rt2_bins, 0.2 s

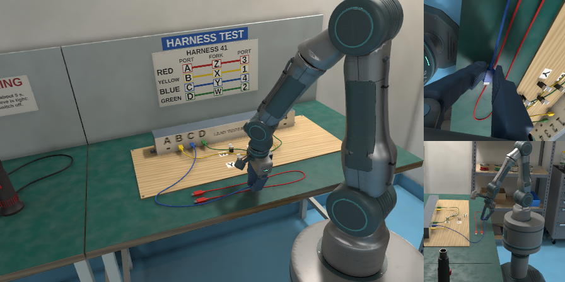R 367 119 37, 27 0 -96, 96 -3 27, 16. Base. Camera -435 517 679, 84 -28 -47, -35 -94 -7

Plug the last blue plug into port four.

0 128 129 131 128 128 128 221 128 128 128
